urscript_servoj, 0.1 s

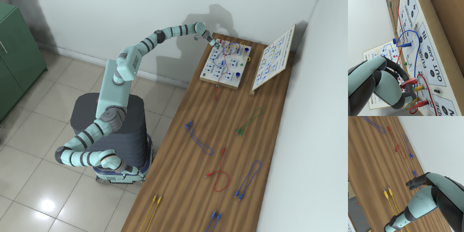R joints -62 56 99 122 132 -89 15, 244 -550 192, -1 -15 -99, 100 -1 -1, 81, tips 13 -10 103, 18 89 104, 3 90 105. L joints 74 76 -50 44 -61 55 48, 722 540 83, 69 27 -67, -40 92 -5, 1, tips 15 -28 91, 17 -47 92, 5 -38 53. Torso joints 119. Base. Camera 486 -1165 1621, -3 57 -82, 100 4 -1
servoj([-1.0745, 0.9772, 1.7203, 2.1274, 2.3010, -1.5478, 0.2566]) # right
rq_move(0) # right
set_thumb([0.013, -0.010, 0.103]) # right
set_index([0.018, 0.089, 0.104]) # right
set_middle([0.003, 0.090, 0.105]) # right
servoj([1.2834, 1.3263, -0.8716, 0.7661, -1.0594, 0.9668, 0.8344]) # left
rq_move(251) # left
set_thumb([0.015, -0.028, 0.091]) # left
set_index([0.017, -0.047, 0.092]) # left
set_middle([0.005, -0.038, 0.053]) # left
set_torso([0.119])
set_base([0.000, 0.000, 0.0000])

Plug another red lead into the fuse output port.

servoj([1.2505, 1.3062, -0.8575, 0.7587, -1.0397, 0.9464, 0.8096]) # left
rq_move(255) # left
set_thumb([0.016, -0.040, 0.085]) # left
set_index([0.017, -0.036, 0.086]) # left
set_base([0.000, 0.000, 0.0006])
